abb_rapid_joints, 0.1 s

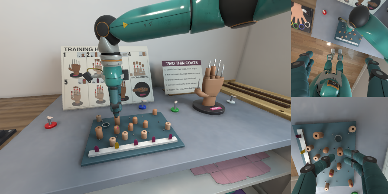R joints 88 42 -74 75 -95 82 -114, 560 -130 67, 0 1 -100, 97 -25 0, 21, tips 0 -19 145, 12 18 147, -12 18 147. L joints 129 28 -69 69 -67 106 -15, 435 -66 406, 0 0 -100, 0 -100 0, 126, tips 0 75 145, 12 -74 147, -12 -74 147. Torso joints 459. Base. Head -28 22. Camera 189 -43 263, 82 -44 -38, -47 -88 0
T_ROB_R: MoveAbsJ [88.5,42.2,-74.4,75.1,-95.2,81.5,-113.9], vmax, fine, tool0;
T_ROB_R: g_MoveTo 20.7;
T_ROB_R: Set_thumb [0.0,-19.5,145.0];
T_ROB_R: Set_index [11.5,18.2,146.5];
T_ROB_R: Set_middle [-11.5,18.3,146.7];
T_ROB_L: MoveAbsJ [129.5,27.7,-68.8,69.3,-67.2,105.6,-15.0], vmax, fine, tool0;
T_ROB_L: g_MoveTo 126.1;
T_ROB_L: Set_thumb [0.0,75.1,145.4];
T_ROB_L: Set_index [11.5,-74.0,146.6];
T_ROB_L: Set_middle [-11.5,-74.1,146.5];
Set_torso [459.3];
Set_base [0.0,0.0,0.0];
Set_head [-28.0,22.0];

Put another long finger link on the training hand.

T_ROB_R: MoveAbsJ [87.6,41.7,-74.8,74.3,-95.8,80.5,-114.3], vmax, fine, tool0;
T_ROB_R: Set_thumb [0.0,-19.6,145.0];
T_ROB_R: Set_index [11.5,18.2,146.4];
T_ROB_R: Set_middle [-11.5,18.6,146.6];
Set_base [0.1,0.1,0.0];
Set_head [-28.1,22.0];
